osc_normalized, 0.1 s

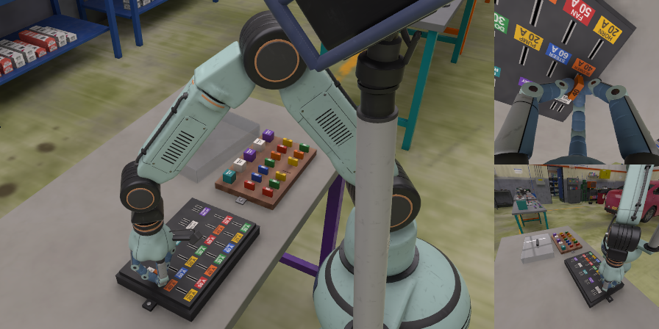R 348 267 58, -3 0 -100, 0 100 0, 3, tips 0 -11 144, 5 7 143, -5 7 142. Base. Camera -170 766 904, 40 -68 -62, -86 -51 0

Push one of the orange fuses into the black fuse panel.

[0.001, 0.000, -0.011, 0.000, 0.000, 0.000, 0.38, 0.000, 0.000, 0.000, 0.000, 0.000, 0.000, 0.000, 0.000, 0.000, 0.000, 0.000, 0.000]
